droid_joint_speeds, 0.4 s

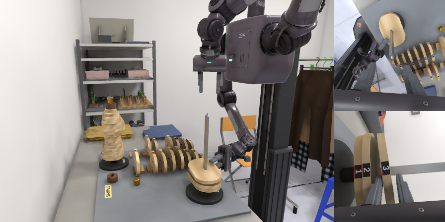R joints -7 3 -85 54 68 24 -57, 286 98 130, 90 44 -1, 1 0 100, 24. L joints -25 137 35 131 -48 40 -132, 349 163 468, -13 -20 -97, 84 -55 0, 49. Torso joints 931. Base. Camera 736 898 580, -28 -93 -23, -96 29 0

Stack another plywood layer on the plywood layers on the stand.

[-0.04, 0.06, -0.02, 0.01, 0.02, 0.06, 0.02, 0.78, 0.00, 0.00, 0.00, 0.00, 0.00, 0.00, 0.00, 0.55, 0.000, 0.000, 0.000, 0.000]
